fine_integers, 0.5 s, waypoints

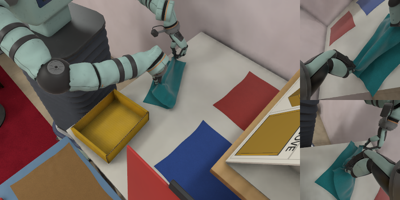R 463 20 69, 3 -14 -99, -17 98 -15, 0, tips 14 38 102, 18 46 105, 6 46 104. L 458 195 61, -19 -2 -98, -98 -9 19, 0, tips 13 -39 102, 20 -46 105, 7 -45 105. Base. Camera 739 -505 780, -29 50 -81, 87 49 -1
46335,2010,6947,-2648,31060,-2259,0,1388,3833,10247,1836,4632,10497,648,4575,10399,45780,19543,6137,22081,-20185,-1873,0,1257,-3877,10211,1954,-4553,10511,670,-4523,10464,0,0,0

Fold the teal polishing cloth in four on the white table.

44961,1744,4649,-4214,30696,-3395,0,1856,6940,8154,1638,2283,9149,443,3482,9810,43980,19541,4210,22015,-19230,-2695,0,1818,-6916,8194,1535,-2127,9104,399,-3307,9763,20,33,3
